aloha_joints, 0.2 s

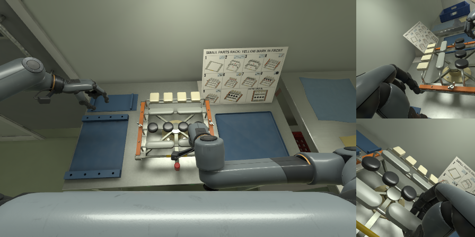R joints 27 52 -85 137 -8 -87 93, 348 -59 176, 1 0 -100, 100 3 1, 27, tips 16 23 124, 25 67 124, 6 67 125, -13 41 59. L joints 17 85 -32 104 123 -48 -45, 493 322 231, -12 -23 -97, -64 76 -11, 24, tips 17 -18 124, 26 -74 125, 6 -44 75, -13 -40 66. Torso joints 869. Base. Head 0 60. Camera 117 0 753, 50 0 -87, 0 -100 0
[0.304, 1.484, -0.565, 1.813, 2.152, -0.837, -0.783, 0.25, 0.017, -0.018, 0.124, 0.026, -0.074, 0.125, 0.006, -0.044, 0.075, -0.013, -0.040, 0.066, 0.466, 0.905, -1.488, 2.394, -0.142, -1.516, 1.629, 0.28, 0.016, 0.023, 0.124, 0.025, 0.067, 0.124, 0.006, 0.067, 0.125, -0.013, 0.041, 0.059, 0.869, 0.000, 0.000, 0.000, -0.002, 1.046]

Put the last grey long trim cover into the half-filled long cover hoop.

[0.304, 1.484, -0.566, 1.814, 2.152, -0.836, -0.782, 0.25, 0.017, -0.018, 0.124, 0.026, -0.074, 0.125, 0.006, -0.044, 0.075, -0.013, -0.041, 0.066, 0.464, 0.899, -1.496, 2.378, -0.158, -1.514, 1.630, 0.13, 0.018, 0.032, 0.122, 0.025, 0.062, 0.123, 0.006, 0.063, 0.123, -0.013, 0.041, 0.059, 0.869, 0.000, 0.000, 0.000, -0.001, 1.046]
